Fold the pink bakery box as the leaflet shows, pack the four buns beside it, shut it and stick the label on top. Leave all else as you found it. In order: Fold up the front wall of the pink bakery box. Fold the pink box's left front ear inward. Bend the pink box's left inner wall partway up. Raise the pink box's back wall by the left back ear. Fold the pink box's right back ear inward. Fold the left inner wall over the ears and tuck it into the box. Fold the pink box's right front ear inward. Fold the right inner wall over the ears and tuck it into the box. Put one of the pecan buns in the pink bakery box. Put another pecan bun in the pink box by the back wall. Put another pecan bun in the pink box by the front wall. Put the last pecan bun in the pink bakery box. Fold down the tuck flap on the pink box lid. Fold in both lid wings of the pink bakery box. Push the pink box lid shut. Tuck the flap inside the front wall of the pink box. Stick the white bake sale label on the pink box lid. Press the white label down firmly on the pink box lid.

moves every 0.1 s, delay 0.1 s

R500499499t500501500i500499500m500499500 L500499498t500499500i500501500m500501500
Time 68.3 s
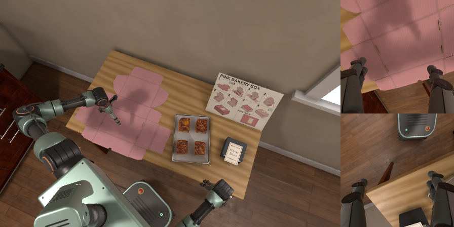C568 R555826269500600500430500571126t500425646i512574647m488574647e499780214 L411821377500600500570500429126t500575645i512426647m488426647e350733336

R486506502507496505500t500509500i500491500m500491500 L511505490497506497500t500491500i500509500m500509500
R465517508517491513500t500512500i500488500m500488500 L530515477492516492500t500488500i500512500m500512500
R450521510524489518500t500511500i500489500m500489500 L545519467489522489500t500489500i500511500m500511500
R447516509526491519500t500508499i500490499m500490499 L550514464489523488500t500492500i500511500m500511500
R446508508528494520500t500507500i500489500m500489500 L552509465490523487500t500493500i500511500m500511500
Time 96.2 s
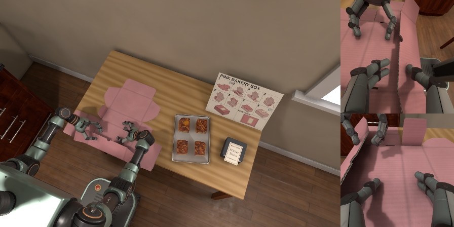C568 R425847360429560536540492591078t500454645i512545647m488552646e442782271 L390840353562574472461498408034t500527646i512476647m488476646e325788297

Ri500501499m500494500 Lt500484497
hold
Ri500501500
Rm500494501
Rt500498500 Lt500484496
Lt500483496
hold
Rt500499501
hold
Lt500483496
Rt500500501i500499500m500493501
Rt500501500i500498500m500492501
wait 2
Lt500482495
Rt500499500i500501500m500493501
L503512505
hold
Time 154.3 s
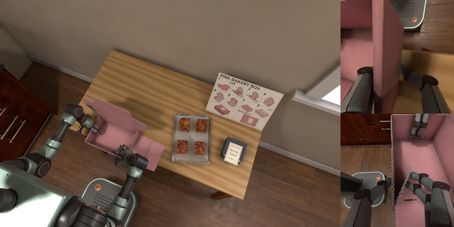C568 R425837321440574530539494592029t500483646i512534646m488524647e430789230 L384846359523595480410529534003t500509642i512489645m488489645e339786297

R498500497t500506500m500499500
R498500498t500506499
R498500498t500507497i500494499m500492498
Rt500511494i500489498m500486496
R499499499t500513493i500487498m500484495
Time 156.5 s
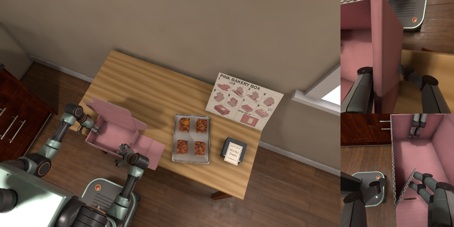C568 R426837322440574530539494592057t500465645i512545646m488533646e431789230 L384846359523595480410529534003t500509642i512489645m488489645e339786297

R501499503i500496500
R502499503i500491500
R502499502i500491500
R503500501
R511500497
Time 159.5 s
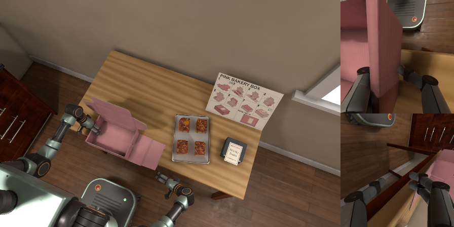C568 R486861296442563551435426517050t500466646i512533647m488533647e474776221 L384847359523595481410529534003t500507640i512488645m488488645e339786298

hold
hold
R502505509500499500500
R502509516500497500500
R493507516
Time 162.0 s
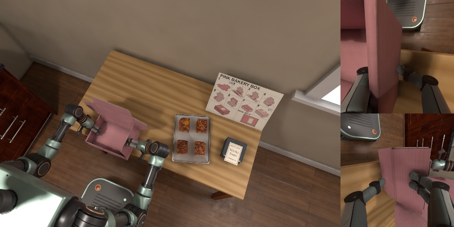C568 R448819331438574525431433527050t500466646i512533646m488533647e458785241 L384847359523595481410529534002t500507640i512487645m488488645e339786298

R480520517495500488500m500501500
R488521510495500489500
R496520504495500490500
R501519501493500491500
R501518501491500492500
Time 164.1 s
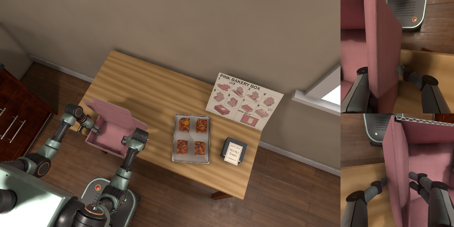C568 R440843337466594503413467538046t500470646i512532647m488534647e432786261 L384847359523595481410529534002t500506640i512487645m488488645e339786298

R503502501t500505500m500499500
R503502501500499499500t500505500
R503502501500499499500t500505500
R503502501499500499500t500505500i500499500
R503502501t500505500m500499499
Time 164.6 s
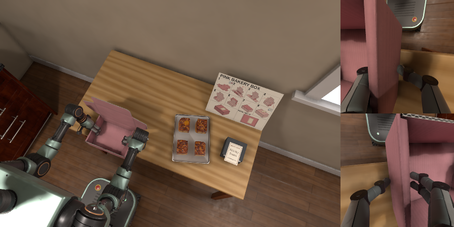C568 R441844337467594502413469537041t500477646i512534647m488535647e433786262 L384847359523595481410529534002t500506640i512487645m488487645e339786298

R502502501501500502500t500505500
R502501501502500505500t500505498i500495499m500494499
R503501500502500506500t500515493i500485497m500485497
R503500501502500506500t500524488i500476494m500476495
R502500501503500507500t500525487i500477494m500477494
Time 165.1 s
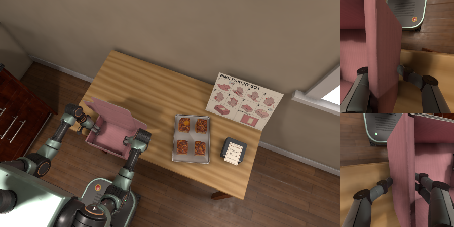C568 R442845337462593504414464537032t500484645i512532646m488533646e436786261 L384847359523595481410529534002t500507640i512487645m488488645e339786298

R501499501503500507500t500524488i500479494m500480494
R501499501503500507500t500524488m500480494
R501499501503500506500
R501500501500500501500t500522489i500479493
R499500501498500495500
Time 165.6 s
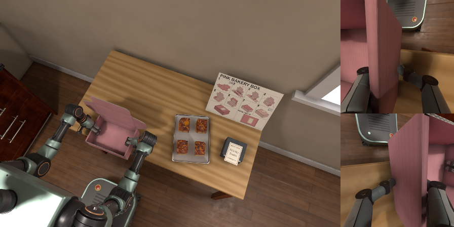C568 R443844336453588508419453535019t500490642i512526646m488526646e441786259 L384847359523595481410529534002t500507640i512487645m488488645e339786298

R499499502497500492500
R500500501496500491500
R500500501496500490500t500524488i500480493m500481494
R501500501497500491500
R501500500498500495500
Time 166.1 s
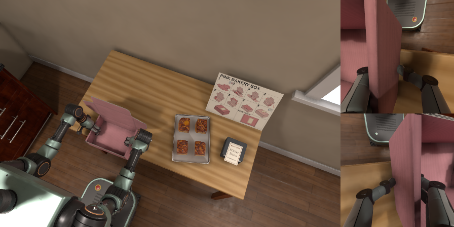C568 R443845337465594503413467537018t500489644i512524645m488524645e435786261 L384847359524595481410529534002t500506640i512487645m488487645e339786298

R502501500 L498513497
R504501499499500499500t500525485i500481494 L497513499
R506500498 L495513501499499501500
R508500498 L494513503
R509501497 L493513504500499502500
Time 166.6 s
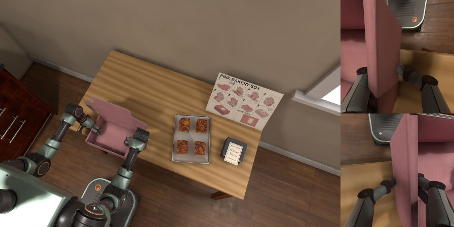C568 R443845336469595502412471537017t500491644i512524645m488525645e434786262 L384847359524595480410530533002t500506640i512486646m488487645e338786298

R509504498t500520488i500478492m500479493 L492513504
R508507498t500516491i500477492m500478493 L492513504
R507508498t500513492m500477492
R507509498i500476492 L491512504
R507511498t500515490i500479494m500479494 L491513505499499501500
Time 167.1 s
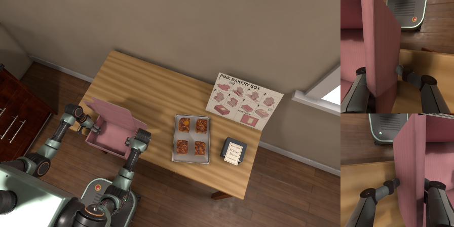C568 R445845336468595502412470537011t500498641i512525645m488526646e435786261 L383847359523595481410529533002t500504639i512485646m488485646e338786298

R508513498 L490513505
R508515497
R508517497
Ri500477493m500477493 L490513505
L490512505
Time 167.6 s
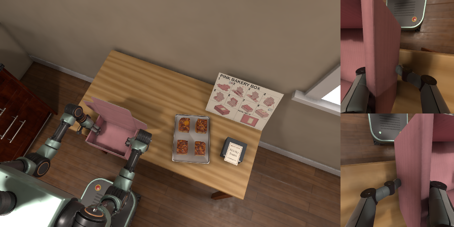C568 R445846336468595503412469536010t500501638i512528646m488528646e436786261 L383847359523595481410528533002t500504639i512485646m488485646e338786299

R504511499 L492509504
R502508500 L495505503
R499505501 L497502502
R497502502 L499499501
R495499502 L501495500
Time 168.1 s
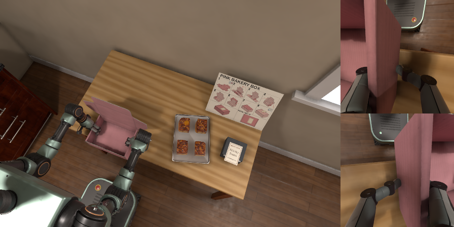C568 R445846336469595502412470537010t500500639i512527646m488527645e435786261 L383847359522596481410528533003t500505640i512485646m488485646e339786298

R494497502t500514492i500481495m500481495 L503493499
R494497500t500516491i500486496m500486496 L504494497
R495497499 L503496496
Rt500518489 Li500518491m500518491
hold
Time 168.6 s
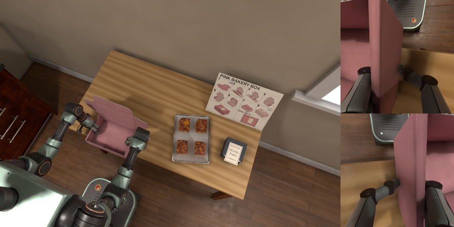C568 R444845337470596501412472537003t500499640i512519645m488519645e434786262 L384845360522596481409527532003t500507641i512488646m488488646e339786298

R496500500 L502500498
R499500499 L499500500
R504500497 L495499501
R507499495 L491499502t500480488
R510500494t500518489i500482494m500483494 L488500503
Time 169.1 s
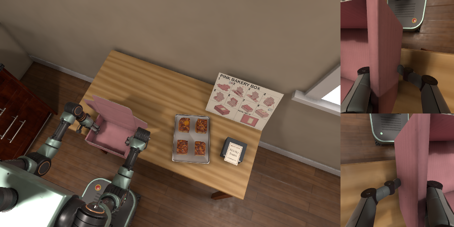C568 R445845337470595501412471537003t500501639i512521645m488521645e434786261 L383845360523595480410528532003t500506641i512487646m488487646e339786298

R510502495t500516490m500481494 L489502503t500483489i500521490m500521490
R509505496t500513491i500477492m500478492 L490504503t500485491i500523489m500523489
R509506496 L490505504
R509507495 L490506503
R509508495 L490507503
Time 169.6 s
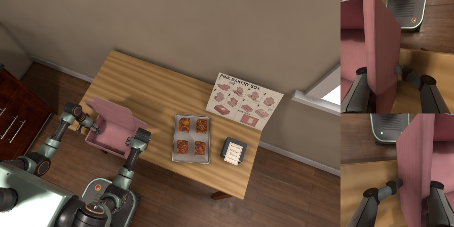C568 R445846336470595501411472537003t500504639i512523646m488523646e435786261 L383846360523595481410528533003t500504640i512484647m488485647e338786298

R510510495 L490507503
R510512495 L491508503
R510514495 L491510503
R510516495 L491512503
R510518495 L491514503
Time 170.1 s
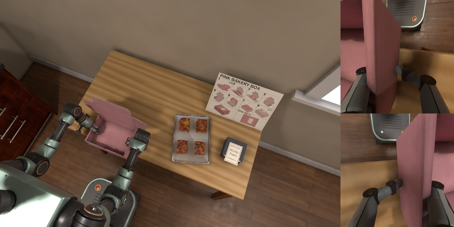C568 R445846336471596502411472536002t500504639i512523646m488523645e435786262 L382847360524595482410529533003t500504640i512484647m488484646e338786299

hold
R510518495
hold
hold
R506513497 L495509501
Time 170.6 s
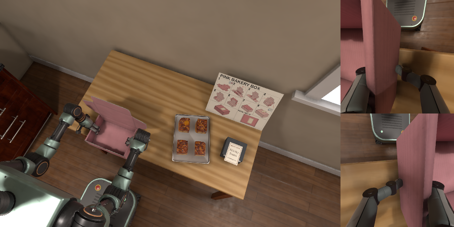C568 R445846336471596503411472536002t500504638i512523646m488523645e435786262 L382847360524595482410529533003t500504640i512484646m488484646e338786299

R501508498 L499504499
R497503500 L503499498
R494499501 L506494497
R494498501 L506494497t500483490i500521491m500520491
Ri500481493m500482494
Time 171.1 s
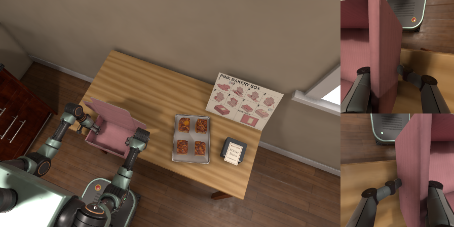C568 R444846337471596501411473537002t500501639i512520646m488521645e434786262 L383846360522596481409527532003t500507641i512487646m488487646e339786298

Li500518492m500518492
hold
Lt500486493i500514494m500513494
R495499500 Lt500495498i500505498m500505498
R495498500 L503498497t500501500i500499500m500499500
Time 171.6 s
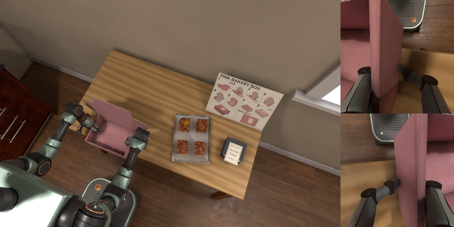C568 R444846337471596501411472538003t500500640i512519646m488519646e434786262 L384845360522596481409527532003t500507641i512488646m488488646e339786298

L503491497t500502500i500498500m500498500
Rt500518489i500483494 L503481497t500501499i500496500m500496500
L500467499498499494500t500500499i500495500m500495500
R500500500 L497457500496499489500t500506500i500492500m500492500
R511500503 L495453501494499485500t500509501i500493500
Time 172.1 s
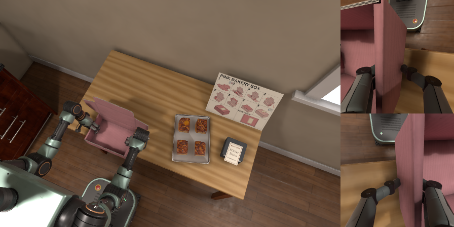C568 R444845337470595501412472537003t500500640i512519646m488520646e433786262 L384838359525595480410531531014t500515643i512485646m488485646e339786298

R525499505 L492454500492497485500t500509502
R533499507 L484459495487488486500t500504502
R534499507 L477467488482480489500
R534499506 L475469483477477490500t500500501
R533499505501501500500 L477468483475478491500
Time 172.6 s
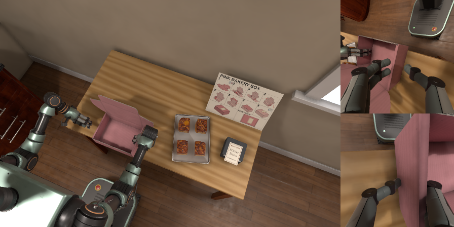C568 R456845340470595500412472537003t500501640i512520646m488520646e444784266 L379815358551581471417556509028t500523645i512478646m488478646e319787303

R531499506 L480468485474479492500
R534499507 L483467485472480492500
R533499507 L485467485471482492500
R530499505 L486467486471484492500
R519498503 L487467486470485493500
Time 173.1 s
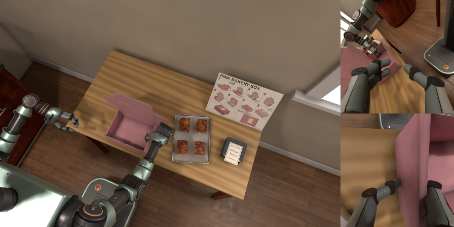C568 R474845344470595501412472538003t500501640i512520646m488520646e457777272 L369797349575554461434557451029t500523645i512478646m488478646e289779302

L488466485469487494500
L488467485469489494500
L487467486468491493500
L488466486467493493500
L490469487469495494500
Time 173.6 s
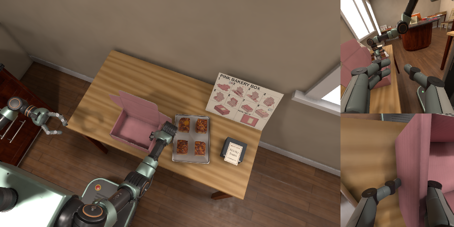C568 R479845345470595501412472538003t500501640i512520646m488520646e460775274 L363778342588521458454524415029t500523645i512478646m488478646e268765299

L493480491480497496500
L497493496493499498500
hold
hold
hold
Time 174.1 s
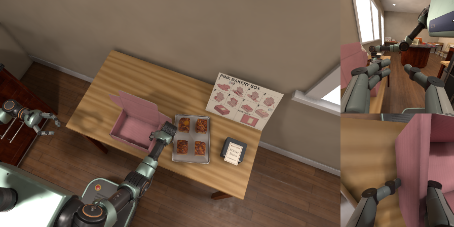C568 R478845345470595501412472538003t500501640i512520646m488520646e460775274 L360769338591503459459500409029t500523645i512478646m488478646e261758298

hold
R500499498
R499499497 L500500497
hold
R500498499 L500499498
hold
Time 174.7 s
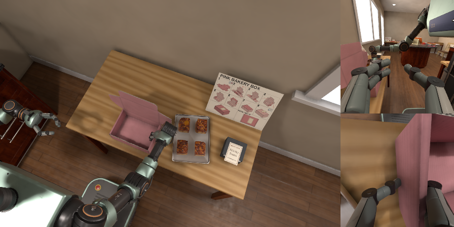C568 R478845344470595501412472538003t500501640i512521646m488520646e460775274 L360769338591503459459500409029t500523645i512478646m488478646e261758298

hold
Rt500509495i500490497m500491497
Rt500501500i500499500m500499500
Rt500498500i500501500m500501500
Rt500497500i500502500m500502500
Rt500496500i500503500m500503500
Rt500486502i500507500m500508500
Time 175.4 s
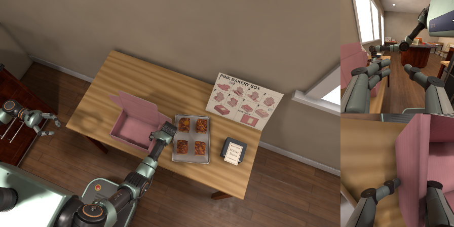C568 R478845345470595501412472538007t500498641i512523647m488523647e460775274 L360769338591503459459500409029t500523645i512478646m488478646e261758298

Rt500480504
Ri500502500m500503500
Rt500489503i500498500m500498500
Ri500495499m500495500
R501491498t500497501
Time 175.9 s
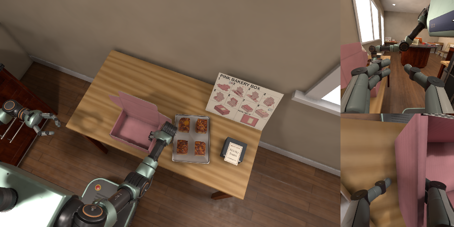C568 R478845345470595501412472538033t500478645i512528647m488529647e460775274 L360769338591503459459500409029t500523645i512478646m488478646e261758298

R502476498500500501500m500497500
R503465498501500503500i500499500
R503461497503500507500
R504462496504500510500
R505462497504500511500
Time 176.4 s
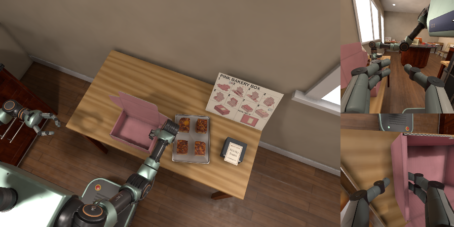C568 R479832344465594503413467537032t500476646i512524646m488524647e463775271 L360769338591503459459500409029t500523645i512478646m488478646e261758298

R512470493500506507500
R526484485493516500500
R535495479488523495500
R538498477487526493500
R539499476487527492500
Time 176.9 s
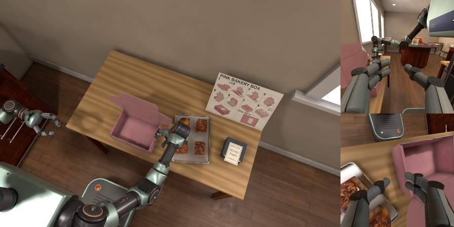C568 R489820339461592506425465556032t500476646i512524646m488524647e473773266 L360769338591503459459500409029t500523645i512478646m488478646e261758298

R539499477488527492500
R539498477489527492500
R538498477490527492500
R538497477491528492500
R538495477492528491500
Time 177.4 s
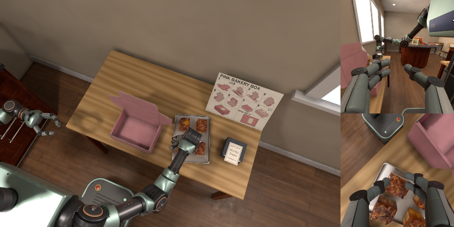C568 R511820327477597501460489591031t500476646i512524646m488524647e481769259 L360769338591503459459500409029t500523645i512478646m488478646e261758298

R538492478493528491500
R538488479494528490500
R538480479494529490500
R536471480495528490500
R528473485497522492500
